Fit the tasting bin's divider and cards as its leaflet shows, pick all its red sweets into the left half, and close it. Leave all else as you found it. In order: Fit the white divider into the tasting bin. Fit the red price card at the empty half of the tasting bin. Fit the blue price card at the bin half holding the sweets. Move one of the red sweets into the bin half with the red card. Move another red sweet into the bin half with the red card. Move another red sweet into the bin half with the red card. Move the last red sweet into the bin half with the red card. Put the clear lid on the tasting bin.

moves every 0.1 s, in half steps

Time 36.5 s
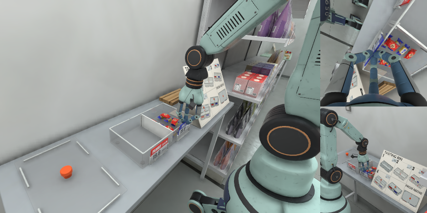C528 R532583378498600503423496564002t500489647i506505646m493505647e580462332

Rt500496499i504502499m496502499
Rt500495499i506503500m495503500
Rt500496500i506502500m495502500
Rt500499501i504501501
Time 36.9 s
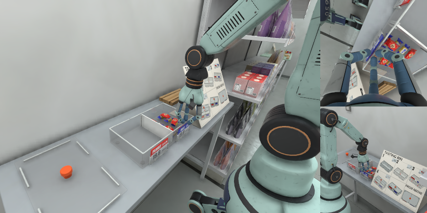C528 R532583378498600503423496564013t500484646i512507646m488507646e580462332

hold
hold
hold
R491494513498482499500t500494500i505503500m495503501
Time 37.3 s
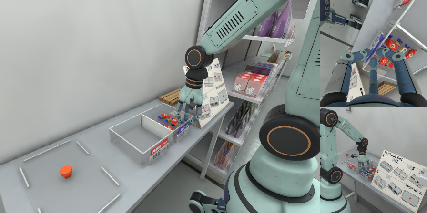C528 R532582378498600503422497563016t500484647i514508647m486508646e580462332

R484486528497464498500t500490500i509505500m491506501
R478484538497454498500t500491500
R474488543497446501500m495503500
R472496546497442501500
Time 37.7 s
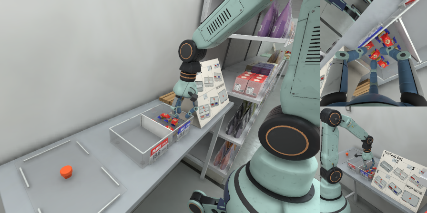C528 R527580386498600500405498531035t500474647i522513647m478513647e575463336

R472504546497444501500
R477510540497452501500
R483512530497462501500
R492508516500478500500
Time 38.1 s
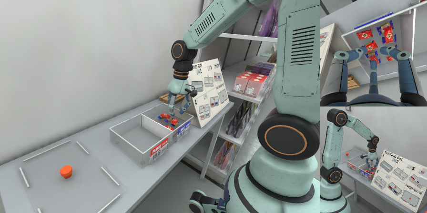C528 R523581394499600497400499500036t500474647i522513647m478513647e568465344

R497502505
hold
hold
hold
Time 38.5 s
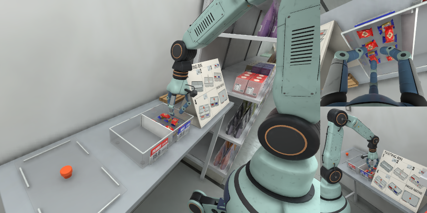C528 R522582394499600498400499497036t500474647i522513647m478513647e568465344

R492502487499484502500t500498500i502501500m498501500
R484502473499466504500
R480502465498458506500
R478504464498454506500
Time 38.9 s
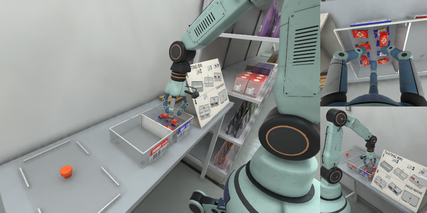C528 R519582389497600496404496473040t500472647i524514647m476514647e568465343

R476504463498454506500
R478508464500456507500
R486522474498468506500
R491538485499482504500
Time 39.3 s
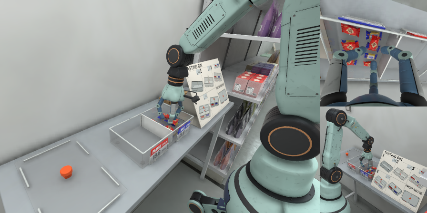C528 R515586382494600495415492447040t500472647i524514647m476514647e568465343

R496540495
R498534499500498500500
R500526500
R500522500
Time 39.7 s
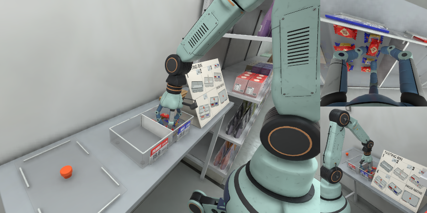C528 R514593382494600495416492446040t500472647i524514647m476514647e564467346

hold
R502504501
hold
hold
hold
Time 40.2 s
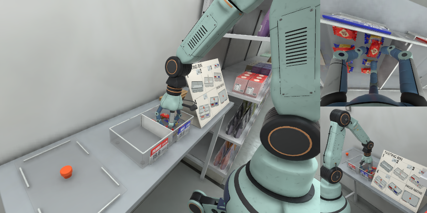C528 R514594382494600495416492446040t500472647i524514647m476514647e563467347

Rt500513500i489494500m511494500
R498502499
Rt500512500i489494500m511493500
R500502500t500501498i497497497m501499498
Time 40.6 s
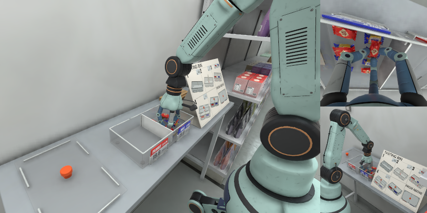C528 R514594382494600495416492446022t500481648i518512649m486508648e563467347

Rt500503496i495494495m502499496
Ri494493494
Ri495494497
Rm502500499
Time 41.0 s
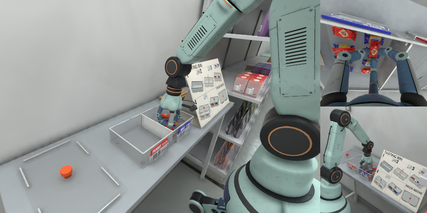C528 R514594382494600495416492446023t500480646i518511646m485508645e562467347

hold
hold
R500480500
R499456497
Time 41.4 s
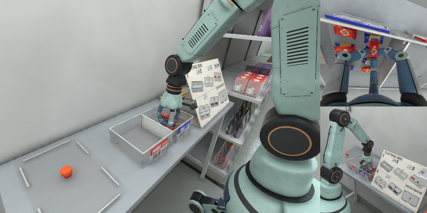C528 R514591382494600495416492446022t500480646i518510646m485509644e563467346

R491434485500504500500i496495497m501500500
R479424470500508500500
R461450443500516500500
R448484418498522499500
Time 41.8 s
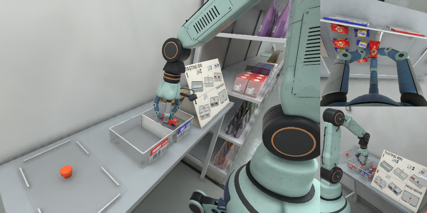C528 R508579372493600496412492454022t500480646i518510646m486509645e571464339

R442504410498524499500m500499500
R445518416500524500500
R463548443499516502500m502498499
R484572473
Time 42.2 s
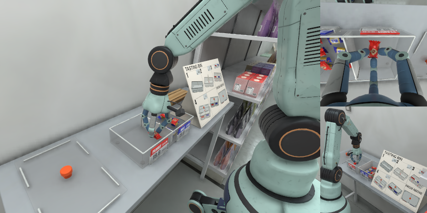C528 R499586357493600497406493466022t500480646i518510646m486508645e566465340

R495568492
R498552499
R500536500
R500524500
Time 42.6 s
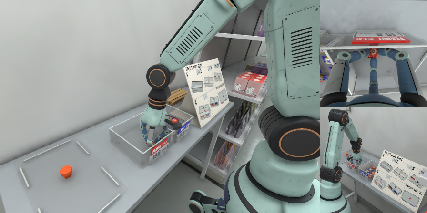C528 R498596357493600496406492466022t500480646i518510646m486508645e558468343

R503512499500502500500
hold
R500500500
hold
Rt500502499i497497498m501499499
